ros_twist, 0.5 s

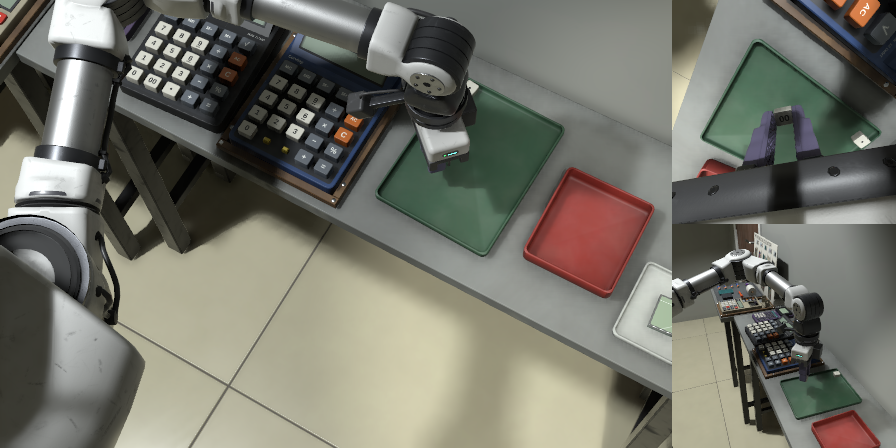R 679 -164 54, -1 0 -100, 62 78 0, 19. Camera 162 -487 1278, 28 28 -92, 59 -81 -6

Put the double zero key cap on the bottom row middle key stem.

twist: {linear: {x: -0.052, y: 0.114, z: 0.068}, angular: {x: -0.02, y: 0.00, z: -1.41}}
gripper: {position: 0.000}
